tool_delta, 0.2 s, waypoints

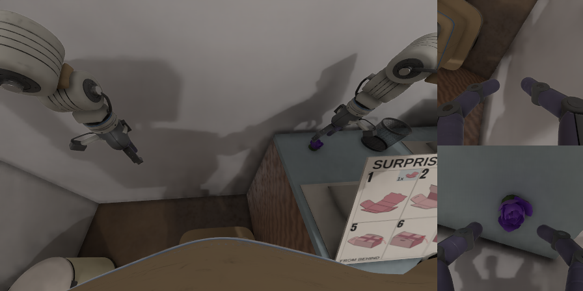R 406 432 372, -6 99 13, -92 0 -40, 63, tips 0 -40 146, 0 39 147. L -259 382 256, -1 99 11, -61 -9 78, 24, tips 0 21 146, 0 -20 147. Base. Head -3 53. Camera 1336, 0 80 60, 100 0 0

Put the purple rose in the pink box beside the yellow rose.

R501501504i500500500 L500500500500500500501t500500500i500500500 B500500500
